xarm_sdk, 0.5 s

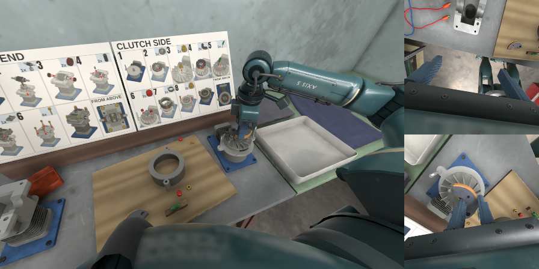R 402 -287 956, 0 1 -100, -87 49 0, 24. L 299 330 1127, 0 0 -100, 0 -100 0, 110. Base. Camera 105 -31 1310, 66 -27 -70, -37 -93 0
right.set_servo_cartesian([402.5, -286.8, 955.9, 180.0, 0.5, -119.3])
right.set_gripper_position(184)
left.set_servo_cartesian([299.2, 330.1, 1127.4, 180.0, -0.1, 0.1])
left.set_gripper_position(850)
base.move(0.0, 0.0, 0.0)

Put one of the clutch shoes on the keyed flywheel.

right.set_servo_cartesian([402.9, -286.0, 942.2, 180.0, 0.5, -119.3])
right.set_gripper_position(4)
left.set_servo_cartesian([299.1, 330.1, 1127.4, 180.0, -0.1, 0.1])
